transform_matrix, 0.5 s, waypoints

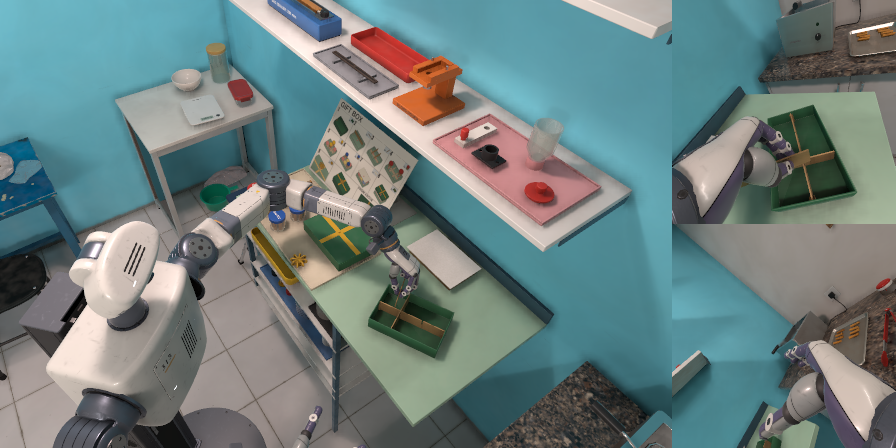R 500 -82 269, 50 86 3, 86 -50 8, 96, tips 15 -12 123, 21 106 124, 4 106 125, -13 107 122, -28 104 102. L 578 395 100, -4 -32 -95, -99 12 0, 0, tips 15 -40 124, 24 -53 125, 7 -54 125, -10 -42 58, -22 -42 52. Camera 562 -422 1248, -14 66 -74, 98 22 1
right matrix: -0.085 0.861 0.502 0.500 0.014 -0.503 0.864 -0.082 0.996 0.081 0.031 0.269; gripper: 0.096; thumb: 0.015 -0.012 0.123; index: 0.021 0.106 0.124; middle: 0.004 0.106 0.125; ring: -0.013 0.107 0.122; little: -0.028 0.104 0.102
left matrix: -0.113 -0.993 -0.036 0.578 -0.940 0.118 -0.320 0.395 0.322 -0.002 -0.947 0.100; gripper: 0.000; thumb: 0.015 -0.040 0.124; index: 0.024 -0.053 0.125; middle: 0.007 -0.054 0.125; ring: -0.010 -0.042 0.058; little: -0.022 -0.042 0.052

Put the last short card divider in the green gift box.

right matrix: -0.086 0.861 0.501 0.500 0.014 -0.502 0.865 -0.082 0.996 0.081 0.031 0.269
left matrix: -0.271 -0.958 -0.091 0.647 -0.911 0.285 -0.298 0.325 0.312 0.002 -0.950 0.087; thumb: 0.016 -0.046 0.122; index: 0.023 -0.050 0.124; middle: 0.006 -0.051 0.124; ring: -0.010 -0.041 0.058; little: -0.021 -0.042 0.052
